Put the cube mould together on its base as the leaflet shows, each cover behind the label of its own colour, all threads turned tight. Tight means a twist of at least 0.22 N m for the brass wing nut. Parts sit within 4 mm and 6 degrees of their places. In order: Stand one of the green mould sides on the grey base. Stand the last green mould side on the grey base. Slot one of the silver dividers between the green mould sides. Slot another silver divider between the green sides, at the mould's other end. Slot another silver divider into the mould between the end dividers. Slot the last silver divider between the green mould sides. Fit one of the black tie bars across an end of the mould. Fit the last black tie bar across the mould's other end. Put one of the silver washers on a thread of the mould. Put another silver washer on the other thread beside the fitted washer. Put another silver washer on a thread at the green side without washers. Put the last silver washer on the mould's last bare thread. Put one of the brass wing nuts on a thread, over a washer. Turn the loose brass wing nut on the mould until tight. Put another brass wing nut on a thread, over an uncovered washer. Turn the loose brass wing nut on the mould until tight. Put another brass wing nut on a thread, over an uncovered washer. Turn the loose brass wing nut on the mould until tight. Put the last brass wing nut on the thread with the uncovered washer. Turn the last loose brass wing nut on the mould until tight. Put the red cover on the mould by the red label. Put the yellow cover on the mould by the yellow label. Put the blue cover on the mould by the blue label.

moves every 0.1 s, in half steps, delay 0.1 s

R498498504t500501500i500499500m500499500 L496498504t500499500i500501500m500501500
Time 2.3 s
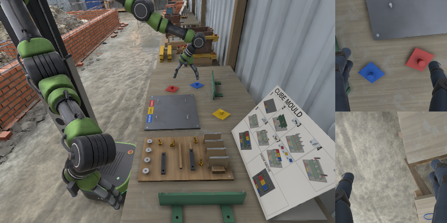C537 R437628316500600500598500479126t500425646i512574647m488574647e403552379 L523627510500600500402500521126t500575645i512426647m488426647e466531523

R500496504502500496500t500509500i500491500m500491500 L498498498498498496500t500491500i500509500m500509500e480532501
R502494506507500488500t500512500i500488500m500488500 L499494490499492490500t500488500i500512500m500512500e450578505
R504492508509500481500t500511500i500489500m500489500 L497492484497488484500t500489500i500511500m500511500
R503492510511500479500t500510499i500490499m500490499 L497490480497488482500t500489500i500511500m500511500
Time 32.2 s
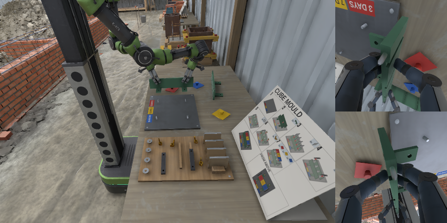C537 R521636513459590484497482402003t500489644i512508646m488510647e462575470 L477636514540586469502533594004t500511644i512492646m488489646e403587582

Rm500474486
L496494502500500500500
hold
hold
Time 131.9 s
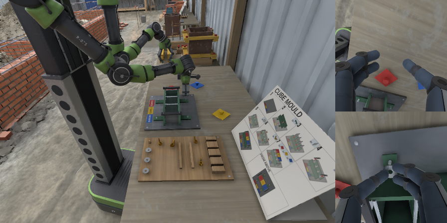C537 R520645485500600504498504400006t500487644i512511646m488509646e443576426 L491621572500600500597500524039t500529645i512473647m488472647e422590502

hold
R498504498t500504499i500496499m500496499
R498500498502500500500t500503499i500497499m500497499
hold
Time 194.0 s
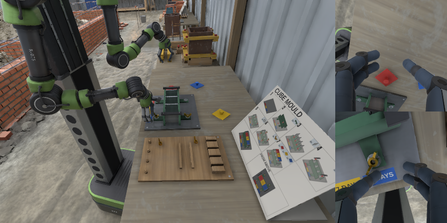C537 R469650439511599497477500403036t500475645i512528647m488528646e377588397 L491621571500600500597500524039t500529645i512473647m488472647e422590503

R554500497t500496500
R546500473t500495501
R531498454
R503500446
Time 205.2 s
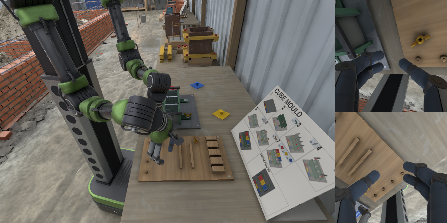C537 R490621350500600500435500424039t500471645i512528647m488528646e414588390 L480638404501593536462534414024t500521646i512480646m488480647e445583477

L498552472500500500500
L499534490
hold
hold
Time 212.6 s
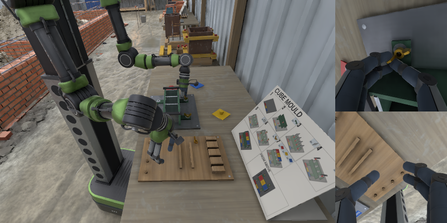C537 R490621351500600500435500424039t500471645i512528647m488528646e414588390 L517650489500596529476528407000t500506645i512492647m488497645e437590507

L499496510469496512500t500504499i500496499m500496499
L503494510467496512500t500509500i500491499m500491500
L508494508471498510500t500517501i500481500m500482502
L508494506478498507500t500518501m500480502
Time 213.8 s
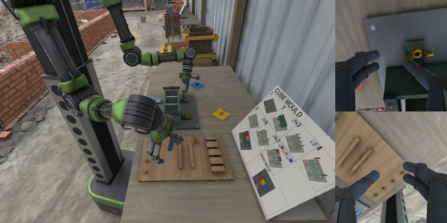C537 R490621351500600500435500424039t500471645i512528647m488528646e414588390 L521649498489599502477499403041t500531646i512472646m488473646e445589510

L546498475
L531500456t500498499
L503500446
L479500447t500501500
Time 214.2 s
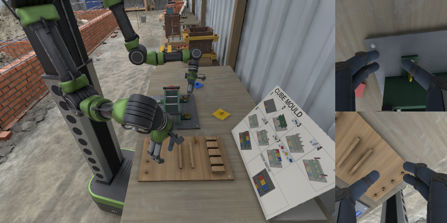C537 R490621351500600500435500424039t500471645i512528647m488528646e414588390 L528649492489599502477500403037t500526645i512472646m488472646e451587509

L456500463500500498500t500503501
L445498485
L445500513t500504501
L454500533
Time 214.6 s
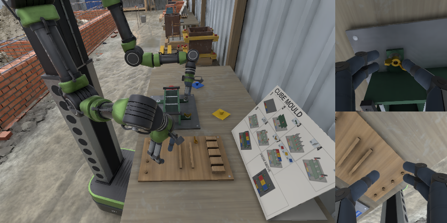C537 R490621351500600500435500424039t500471645i512528647m488528646e414588390 L520649488490599502477500403039t500529645i512472646m488473646e443589509

L477500551
L501500556
L527500548
L544500533t500497500
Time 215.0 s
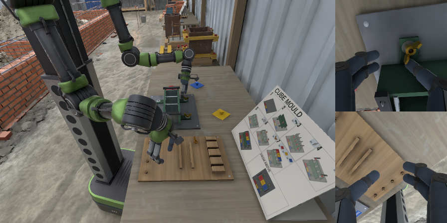C537 R490621351500600500435500424039t500471645i512528647m488528646e414588390 L519649496490599502477500403043t500533646i512472646m488472646e442589510

L554500507t500496500
L551500483t500495500
L536498460
L515498447
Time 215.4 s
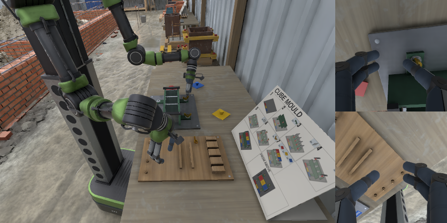C537 R490621351500600500435500424039t500471645i512528647m488528646e414588390 L527650495490599502477500403037t500527646i512472646m488472646e451587510

L487498447
L465498456t500502500
L447500479
L442500503t500503500
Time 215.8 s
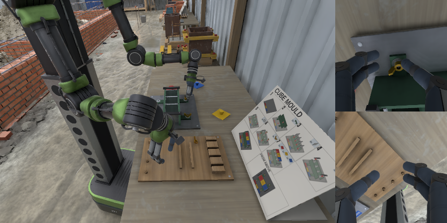C537 R490621351500600500435500424039t500471645i512528647m488528646e414588390 L523650487490599502477500403036t500526645i512472646m488472646e446588509

L450500527t500504500
L467500546
L493500554
L517500553
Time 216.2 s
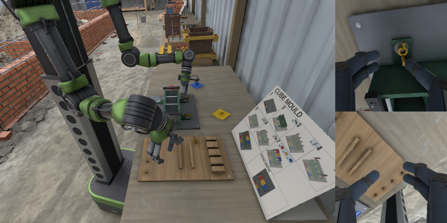C537 R490621351500600500435500424039t500471645i512528647m488528646e414588390 L517650492490600502477500403042t500531646i512472646m488472646e440589509

L540500536
L553500517t500497499
L553500491t500496499
L544498469t500496499
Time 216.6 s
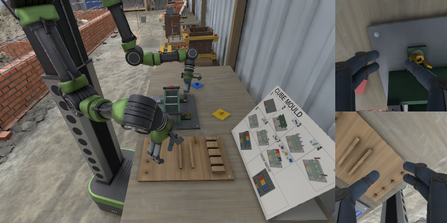C537 R490621351500600500435500424039t500471645i512528647m488528646e414588390 L523650498490599502477500403041t500531645i512472646m488472646e446588510

L521498451t500498500
L497500444
L471500452t500501501
L452500469t500503501
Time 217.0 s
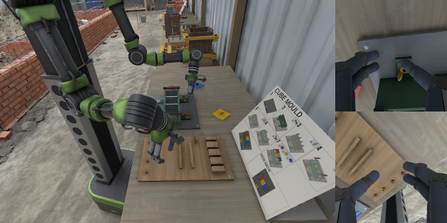C537 R490621351500600500435500424039t500471645i512528647m488528646e414588390 L527650490490599502477500403036t500526644i512472646m488472646e451587509

L444500497
L447500519t500504501
L461500542
L481500553t500502501
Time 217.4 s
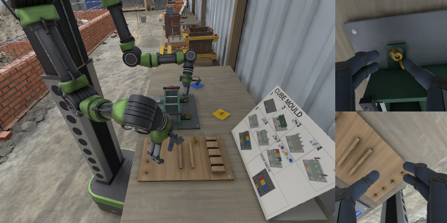C537 R490621351500600500435500424039t500471645i512528647m488528646e414588390 L518650490490599502477500403041t500531646i512472646m488472646e441589509

L511500553
L532500542t500498500
L539500522
L534498508t500496499
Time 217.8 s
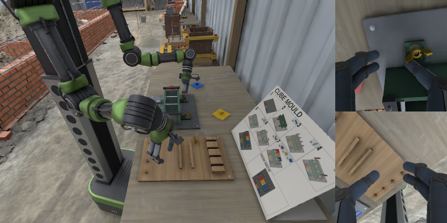C537 R490621351500600500435500424039t500471645i512528647m488528646e414588390 L520650497490599502477500403043t500533647i512472646m488472646e443589510

L522498499t500495499
Lt500495499
hold
hold
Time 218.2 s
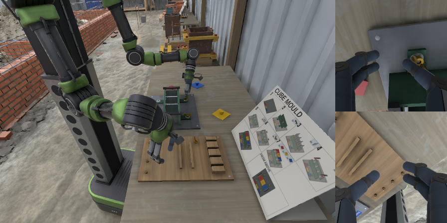C537 R490621351500600500435500424039t500471645i512528647m488528646e414588390 L524650498490599502477500403037t500527645i512472646m488472646e447588510

hold
L508500496t500501500
L516500493
L523500481
L522498467t500502500
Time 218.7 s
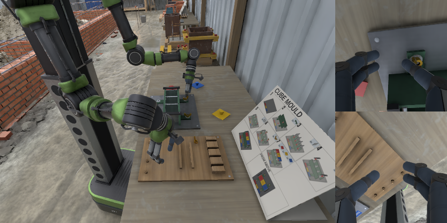C537 R490621351500600500435500424039t500471645i512528647m488528646e414588390 L526650497490599502477500403037t500527645i512472646m488472646e450588510

L507500452
L487500447t500503500
L460500460t500504500
L441498481t500505501
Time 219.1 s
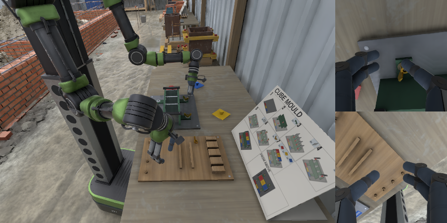C537 R490621351500600500435500424039t500471645i512528647m488528646e414588390 L527650490490599502477500403037t500526645i512472646m488472646e451587509

L439500510
L452500535
L475500549
L497500548
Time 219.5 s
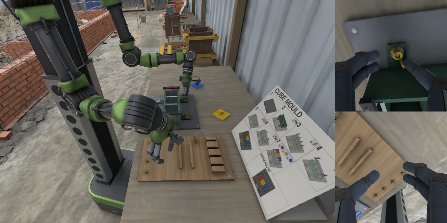C537 R490621351500600500435500424039t500471645i512528647m488528646e414588390 L517650491490600502477500403042t500532646i512472646m488472646e440589509

L516500539t500498500
L526500530t500497500
L531500518t500496499
L531498510t500494499
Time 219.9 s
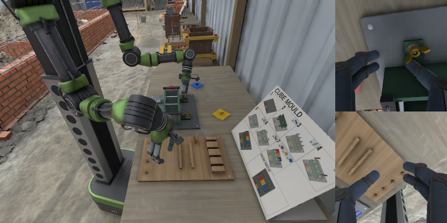C537 R490621351500600500435500424039t500471645i512528647m488528646e414588390 L520650497490599502477500403044t500534646i512472646m488472646e444589510

L530498502t500493499
L528498496t500492499
L526498494t500491499
L526498494t500491499
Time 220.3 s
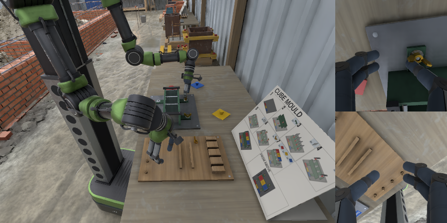C537 R490621351501600500435500424039t500471645i512528647m488528646e414588390 L522650497489599502476499403044t500533646i512472646m488472646e447588510

L526498496t500491499
L526498496
hold
Lt500492498
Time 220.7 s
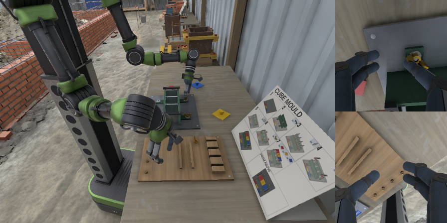C537 R489621351501600500435500424039t500471645i512528647m488528646e414588390 L523650496488599502475499403040t500530646i512472646m488472646e448588510

hold
hold
L518498505t500493499i500504500m500504500
L509496511t500494499
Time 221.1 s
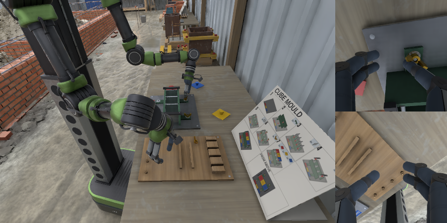C537 R489621351501600500435500424039t500471645i512528647m488528646e414588390 L523651496488599502474499403039t500529646i512472646m488473646e449588510

L501492512t500495500i500504500
L495486510i500504500m500504500
L492476504t500494500i500504501m500504501
L488468499t500496499i500502500m500502500
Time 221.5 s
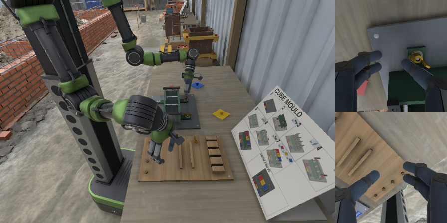C537 R490621350500600500435500424039t500471645i512528647m488528646e414588390 L523649497490599502476500403030t500525646i512477646m488477646e446588510

L488458493t500487496i500509498m500509498
L493454486t500479491i500516494m500516494
L496456466502502498500t500498500i500503500m500502500
L499466442504506498500t500508503i500495502m500495502
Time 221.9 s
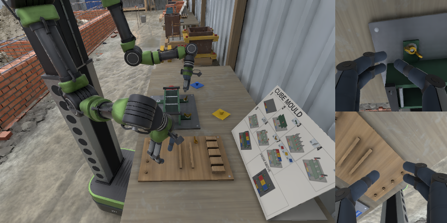C537 R490621351500600500435500424039t500471645i512528647m488528646e414588390 L521641495490600503477500403002t500509640i512489643m488489643e444589510

L500480406504510496500
L501494376504512494500
L500504358504512492500
L499510352506514492500
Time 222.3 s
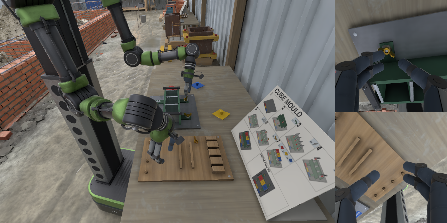C537 R490621351500600500435500424039t500471645i512528647m488528646e414588390 L522639479493600506471504404023t500521645i512480647m488480647e445589507

L497512350506514492500
L499512348504514492500
L499512348505514490500
L499512350505514490500
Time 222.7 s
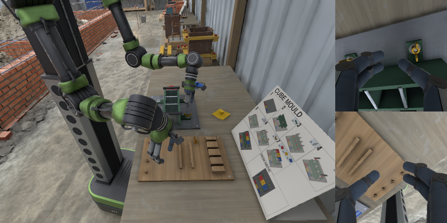C537 R490621351500600500435500424039t500471645i512528647m488528646e414588390 L522642448499599512463511408024t500521645i512480647m488480647e452586497

L499512350505514490500
L499512350502514492500
L499512350502514492500
L499512354502514492500
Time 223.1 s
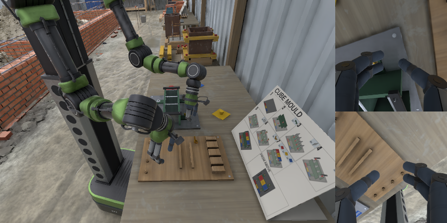C537 R490621350500600500435500424039t500471645i512528647m488528646e414588390 L523644421505599515455516412024t500521645i512480647m488480647e461580483

L500508372502512492500
L500506398502510492500
L500502440
hold
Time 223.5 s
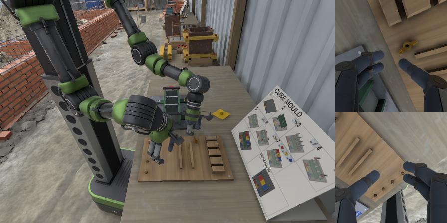C537 R490621350500600500435500424039t500471645i512528647m488528646e414588390 L523646401510598517451520415024t500521645i512480647m488480647e467571468

hold
hold
L498498504498500500500
hold
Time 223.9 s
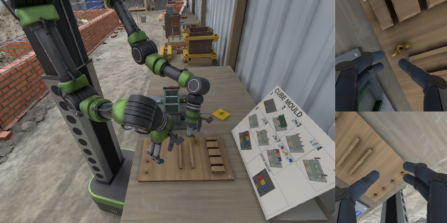C537 R490621351500600500435500424039t500471645i512528647m488528646e414588390 L523646400511598517450520415024t500521645i512480647m488480647e467571468

hold
L500516502t500497500i500504500m500504500
L498532502t500496500i500505500m500505500
L498538502t500496500i500505500m500505500
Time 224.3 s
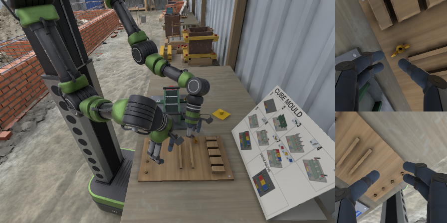C537 R490621350500600500435500424039t500471645i512528647m488528646e414588390 L523647400511598516450520415021t500520645i512481647m488481647e467571468

L498532502t500496500i500505500m500505500
L498518502t500496500i500505500m500505500
Lt500496500i500505500m500505500
L498500502t500496500i500506500m500505500
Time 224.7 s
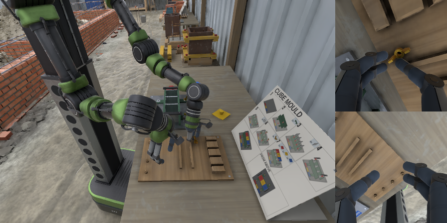C537 R490621350500600500435500424039t500471645i512528647m488528646e414588390 L523653400511598517450520415011t500515645i512487647m488487647e469569466

Lt500496500i500506500m500505500
Lt500496500i500506500m500505500
Lt500496501i500505500m500505500
Lt500496501
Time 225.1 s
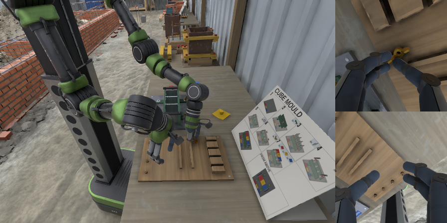C537 R490621350500600500435500424039t500471645i512528647m488528646e414588390 L523653400511598516450520415001t500511645i512493647m488493647e469569466

Lt500495500i500501499
Lt500497498i500504498m500502499
L500496504t500493496i500508496m500505497
L500488504t500491495i500511495m500508496
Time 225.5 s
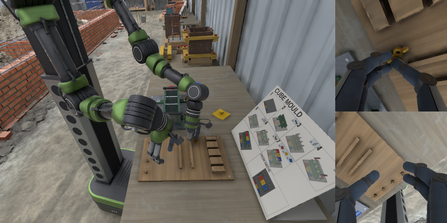C537 R490621350500600500435500424039t500471645i512528647m488528646e414588390 L523653400511598516450520415000t500508646i512493647m488496646e469569466

L498474504t500495497i500507497m500504498
L498454502t500497499m500502500
L498442502m500501500
L498454502i500506498
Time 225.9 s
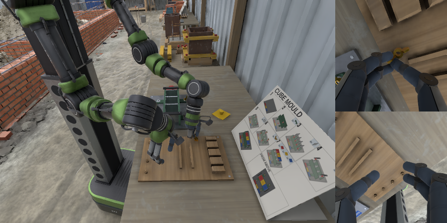C537 R490621350500600500435500424039t500471645i512528647m488528646e414588390 L523646400511598516450519415000t500508645i512495647m488498646e467571468

L498474504t500496498
hold
hold
hold
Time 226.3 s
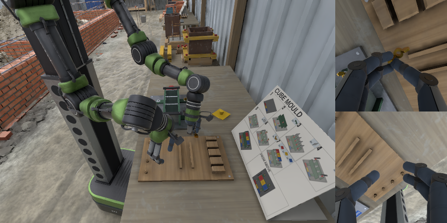C537 R490621350500600500435500424039t500471645i512528647m488528646e414588390 L523643400511598516450520415000t500508645i512495647m488498646e467571468

L496476508498498500500
L489454519498494500500
L478440539498490500500
L467442558500486500500t500495498i500507498m500502499
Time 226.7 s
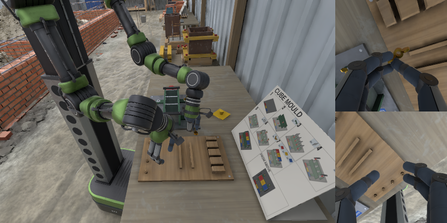C537 R490621350500600500435500424039t500471645i512528647m488528646e414588390 L521637403510598516453519414000t500508645i512495647m488498646e464574472

L453450583498478500500t500493497i500508497m500503498
L442458605498472500500t500492497m500504498
L431470620498468500500t500491496i500509496m500505498
L428478626498468500500t500490496i500510495m500506498
